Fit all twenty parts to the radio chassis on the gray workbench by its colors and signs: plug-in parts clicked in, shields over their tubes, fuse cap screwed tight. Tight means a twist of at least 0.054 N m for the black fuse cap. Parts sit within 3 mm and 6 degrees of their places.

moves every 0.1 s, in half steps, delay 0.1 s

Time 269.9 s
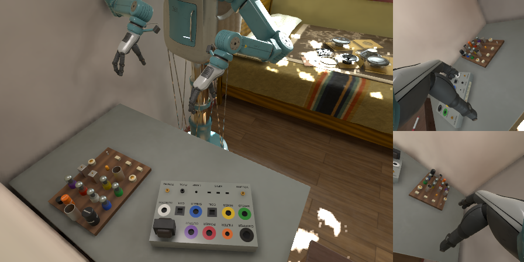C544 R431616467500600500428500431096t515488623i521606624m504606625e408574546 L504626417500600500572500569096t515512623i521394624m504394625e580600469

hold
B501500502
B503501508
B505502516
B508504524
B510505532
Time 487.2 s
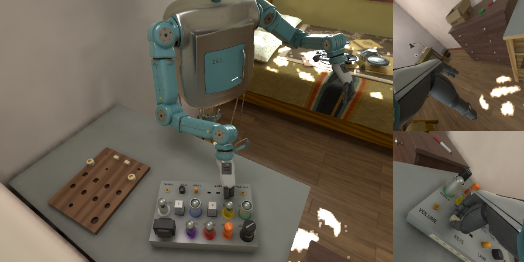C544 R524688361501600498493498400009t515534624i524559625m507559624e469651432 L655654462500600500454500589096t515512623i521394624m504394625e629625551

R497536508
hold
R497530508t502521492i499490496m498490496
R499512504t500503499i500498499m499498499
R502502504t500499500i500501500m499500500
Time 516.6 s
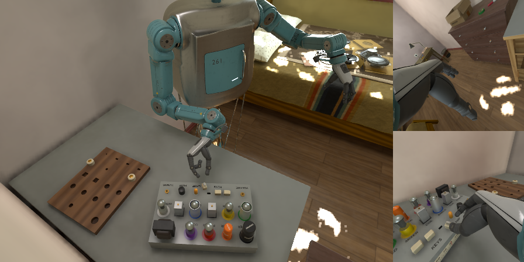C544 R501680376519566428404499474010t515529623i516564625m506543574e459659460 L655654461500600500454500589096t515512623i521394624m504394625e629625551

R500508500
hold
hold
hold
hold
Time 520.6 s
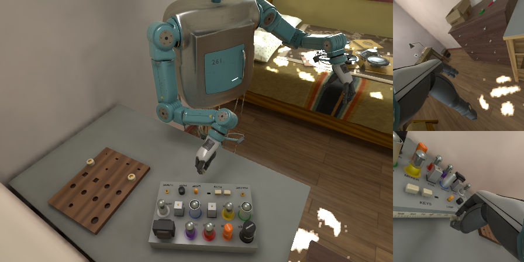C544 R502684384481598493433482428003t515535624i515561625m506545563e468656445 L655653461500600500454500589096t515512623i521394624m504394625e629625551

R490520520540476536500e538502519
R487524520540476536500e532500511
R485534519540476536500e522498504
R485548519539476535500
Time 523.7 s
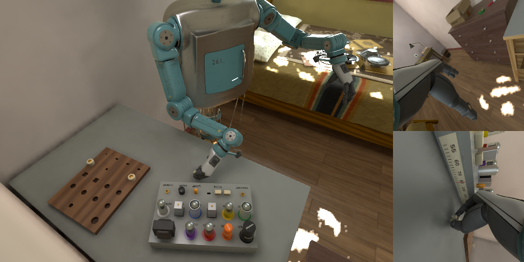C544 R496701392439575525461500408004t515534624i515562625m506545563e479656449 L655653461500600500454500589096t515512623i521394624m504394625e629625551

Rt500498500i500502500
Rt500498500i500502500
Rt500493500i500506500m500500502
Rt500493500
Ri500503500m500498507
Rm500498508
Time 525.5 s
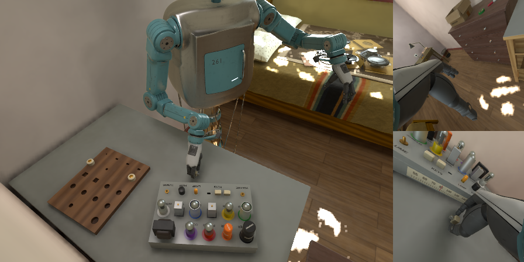C544 R494700393510599496460500408016t515525624i515569625m506544574e447656469 L655653461500600500454500589096t515512623i521394624m504394625e629625551

R491504506475502443500
R492508504478500450500
R492508504480500454500
R493506502482500461500
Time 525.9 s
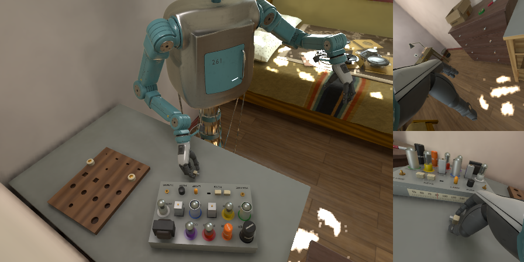C544 R494700393547586480459501409016t515525624i515569625m506544574e435650482 L655653461500600500454500589096t515512623i521394624m504394625e629625551

R496506502484500468500
R499504502490500480500
R500502500
hold
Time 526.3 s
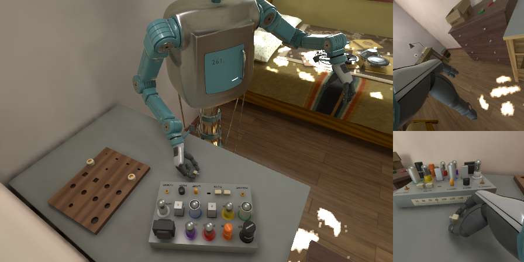C544 R493701393566570471459500409016t515525624i515569625m506544574e434648488 L655653461500600500454500589096t515512623i521394624m504394625e629625551

hold
hold
R497500500500496500500
R493500500500492500500
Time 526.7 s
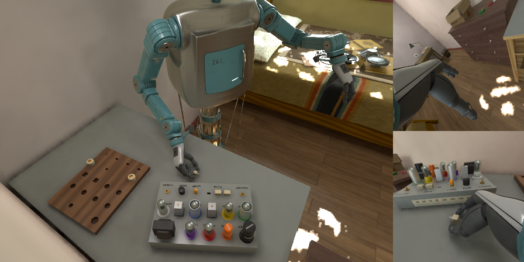C544 R493701393566570471459500409016t515525624i515569625m506544574e434648488 L655653461500600500454500589096t515512623i521394624m504394625e629625551

R493500500
hold
hold
Rt500502500
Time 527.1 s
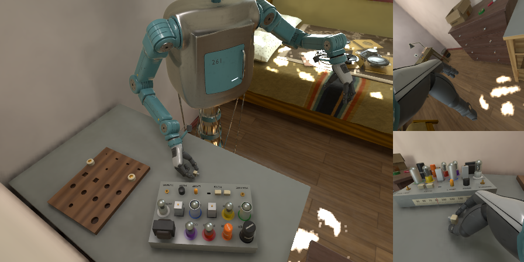C544 R492701393567570473462501407016t515525624i515569625m506544574e431647486 L655653461500600500454500589096t515512623i521394624m504394625e629625551

Rt500504500i500497500
hold
Rt500504500
Rt500503500i500497500
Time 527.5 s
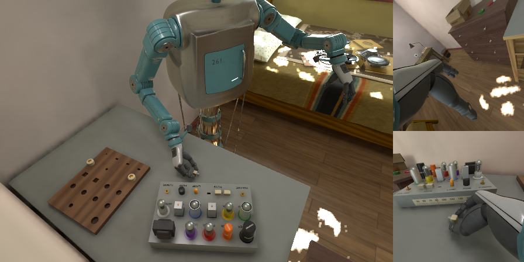C544 R492701393567570473462500407011t515529624i516566625m506544574e431647486 L655653461500600500454500589096t515512623i521394624m504394625e629625551

Rt500503500
Rt500503500i500497500
Rt500503500i500497500
Rt500503500
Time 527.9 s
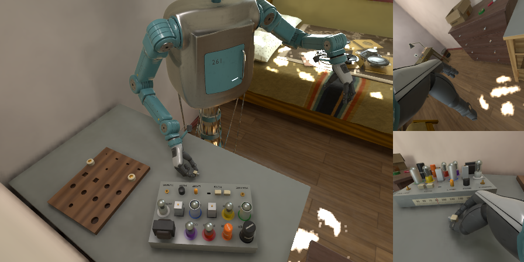C544 R492701393567570473462500407007t515532624i516564625m506544574e431647486 L655653461500600500454500589096t515512623i521394624m504394625e629625551

Rt500503500i500497500
Rt500501500i500497500
Rt500503499i500497499
Rt500508498i501493498m500500497
Rt501512496i502489496
R500496500m500500497
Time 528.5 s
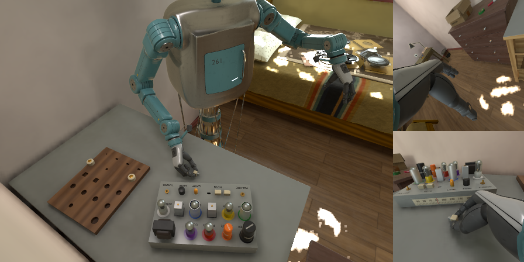C544 R492701393567570473462500407004t515534624i516561625m506544574e431647486 L655653461500600500454500589096t515512623i521394624m504394625e629625551

R500478497500500503500t501512496i501489496m500500497
R502454491503498510500i501489497m500500497
R505438476507496528500m500500497e468494443
R510434460510492546500m500500497e476506403
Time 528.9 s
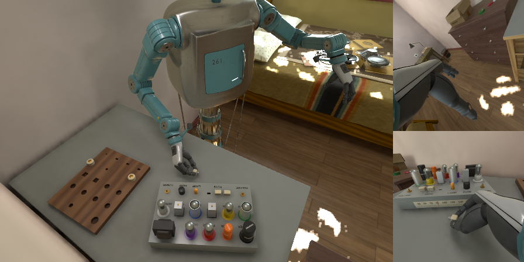C544 R492696392565572474463500407002t515535624i516561625m507544570e429646485 L655653461500600500454500589096t515512623i521394624m504394625e629625551

R514442453513490555500e501518380
R516454452515490559500m500500497e530522375
R518462453515492559500e555520376
R520468455515492559500m500500497
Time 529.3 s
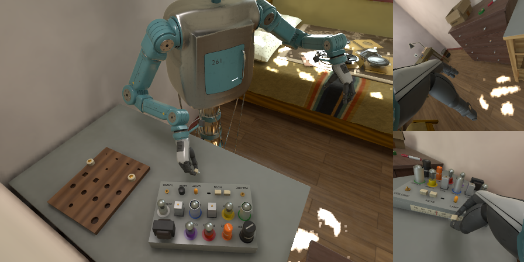C544 R494685383535592484470495405002t515535624i515561625m507544567e429649463 L655653461500600500454500589096t515512623i521394624m504394625e629625551

R522474454515492559500
R527478455515490559500
R530480457515490559500m500501499
R533482460514492558500
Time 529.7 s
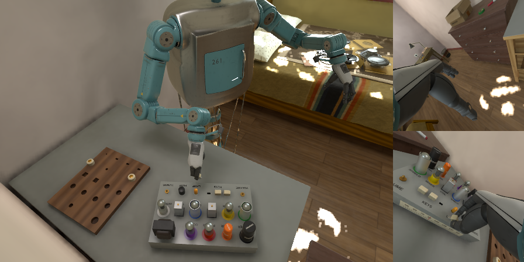C544 R497679374494600496479494402002t515535624i515561625m507544564e445651439 L655654461500600500454500589096t515512623i521394624m504394625e629625551

R536488460514492558500
R538496461514490558500
R538510464514490558500
R537522468513492553500
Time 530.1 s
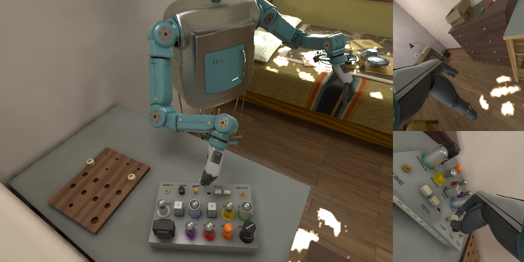C544 R504677365448585504488498401003t515535624i515561625m507545563e470644420 L655654461500600500454500589096t515512623i521394624m504394625e629625551

R524530478507494533500
R510534490502496514500
R501526498
R500512500500500500500
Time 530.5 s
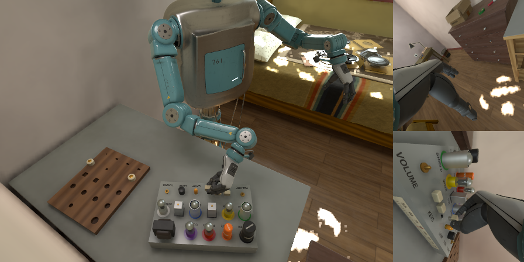C544 R507681362431572506492500400003t515535624i515561625m507545563e479641418 L655654461500600500454500589096t515512623i521394624m504394625e629625551

hold
hold
hold
hold
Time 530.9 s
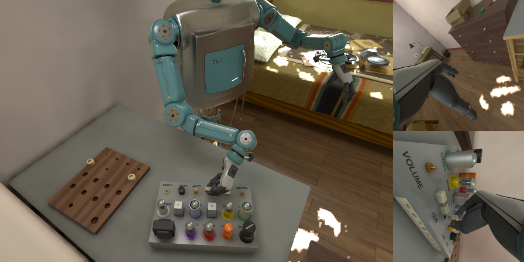C544 R507683362430572506492500400003t515535624i515561625m507545563e480641419 L655654461500600500454500589096t515512623i521394624m504394625e629625551

hold
R502508501497498500500
R505512504494498501500
R503510502
R502506501
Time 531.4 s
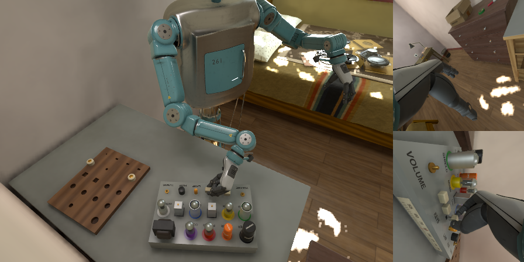C544 R508684362430572504493498400003t515535624i515561625m507545563e480642419 L655654461500600500454500589096t515512623i521394624m504394625e629625551

R500504500
hold
hold
hold
R500504500
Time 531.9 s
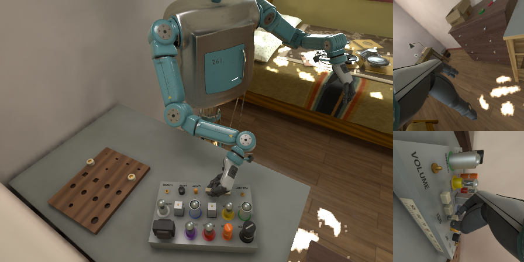C544 R508685362430572503493498400003t515535624i515561625m507545563e480642420 L655653461500600500454500589096t515512623i521394624m504394625e629625551

R500510500
R500512500
R500512500
R500510500
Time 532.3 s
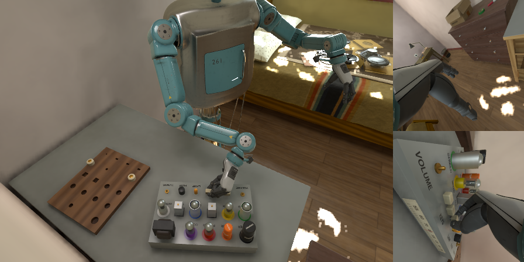C544 R508687362430572503493498400003t515535624i515561625m507545563e480642420 L655654461500600500454500589096t515512623i521394624m504394625e629625551

hold
hold
Rt501509498i501491497
Rt501503499i501496499
Rt500499500i500501500
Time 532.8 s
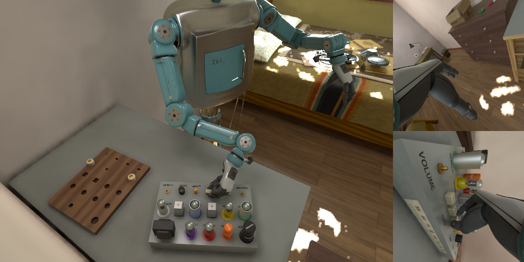C544 R508688362430572503493498400003t515535624i515561625m507545563e481642420 L655653461500600500454500589096t515512623i521394624m504394625e629625551

Rt500499500i500501500
Rt500498500i500502500
Rt500498500i500502500
Rt500494500i500505500m500500501
Rt501494500m500498504
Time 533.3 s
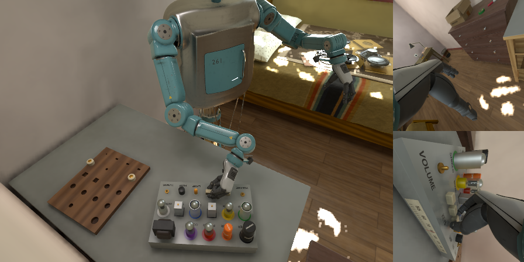C544 R508688362430572504493498400008t515532624i515564625m507545563e481642420 L655654461500600500454500589096t515512623i521394624m504394625e629625551

Rt501494500m500498507
Rt500497500m500498508
R500498500500498497500m499500506
R501488498498498489500m500500502
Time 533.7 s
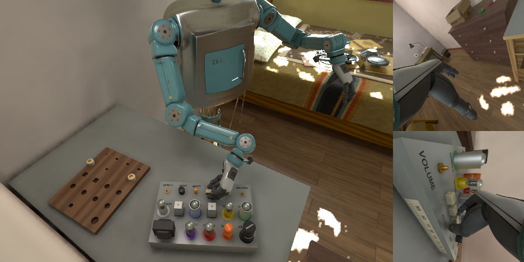C544 R508688362430572503493498400014t515526624i515568625m507543571e480642420 L655653461500600500454500589096t515512623i521394624m504394625e629625551

R500476500500500477500m500500502
R497466500500500460500m500501502
R494464501498500446500e427512507
R488458499497500438500
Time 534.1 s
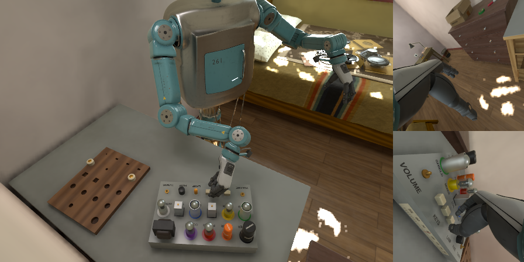C544 R509683362448585503493499400015t515526624i515568625m506543573e474644421 L655654461500600500454500589096t515512623i521394624m504394625e629625551

R484454498499500436500
R482452497498500440500
R484456498497500448500
R491472498500500467500
